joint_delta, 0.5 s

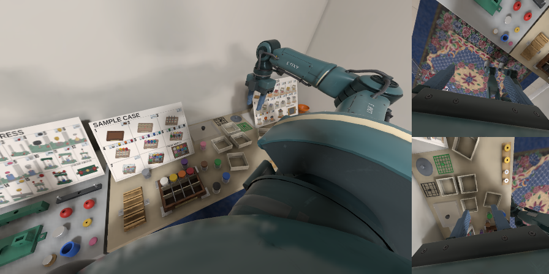R joints 89 96 -80 88 -90 100 -83, 325 -600 1091, -1 0 -100, -97 25 1, 48. L joints -26 114 32 117 111 -83 38, 373 338 1128, 0 0 -100, 0 -100 0, 110. Torso joints 471. Base. Head -45 43. Camera 88 -58 1404, 52 -52 -68, -71 -71 0

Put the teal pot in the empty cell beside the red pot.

R500501500501500500500500 L501499500501500499501500 B513483614
